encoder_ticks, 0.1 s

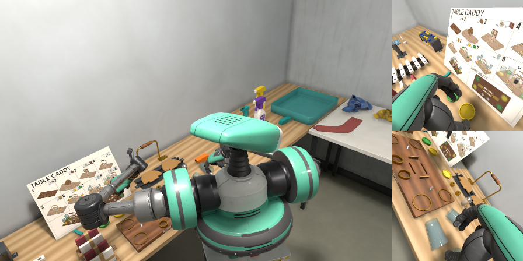R joints 49 39 -56 117 55 -69 3, 432 -24 161, 6 -3 -100, 52 85 0, 45, tips 15 17 125, 24 77 126, 7 77 125, -10 40 66, -22 39 59. L joints 52 77 -62 114 39 -98 143, 447 454 165, 36 6 -93, 19 -98 0, 45, tips 15 -17 124, 24 -77 125, 6 -76 126, -10 -40 66, -21 -39 60. Torso joints 316. Base. Camera -636 243 1100, 84 -15 -52, -21 -97 -7
2601,2494,1414,3375,2669,1261,2087,45,15,17,125,24,77,126,7,77,125,-10,40,66,-22,39,59,2645,2930,1343,3348,2488,937,3680,45,15,-17,124,24,-77,125,6,-76,126,-10,-40,66,-21,-39,60,316,0,0,2048

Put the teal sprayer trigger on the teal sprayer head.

2602,2493,1414,3375,2669,1261,2087,45,15,17,125,24,77,126,7,77,125,-10,40,66,-21,39,59,2624,2943,1350,3251,2546,938,3658,45,15,-17,124,23,-76,125,7,-76,126,-10,-40,66,-21,-39,59,316,0,0,2048
